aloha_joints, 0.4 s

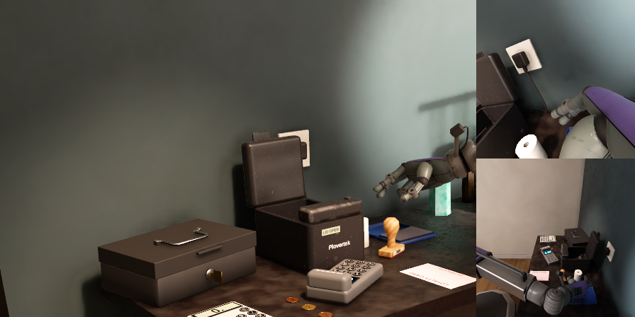R joints 71 88 244 65 -72 -14, 493 -647 102, 64 57 -51, 67 -74 0, 66, tips 15 7 122, 24 88 123, 6 88 123, -9 32 78, -18 32 71. Torso joints 520. Camera 455 1037 492, 21 -96 -18, -98 -21 -5
[1.239, 1.534, 0.244, 1.140, -1.263, -0.248, 0.71, 0.015, 0.007, 0.122, 0.024, 0.088, 0.123, 0.006, 0.088, 0.123, -0.009, 0.032, 0.078, -0.018, 0.032, 0.071, 0.520]

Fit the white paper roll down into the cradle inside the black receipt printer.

[1.163, 1.472, 0.242, 1.155, -1.168, -0.275, 0.60, 0.015, 0.013, 0.122, 0.024, 0.084, 0.123, 0.006, 0.083, 0.123, -0.009, 0.032, 0.078, -0.017, 0.032, 0.071, 0.520]
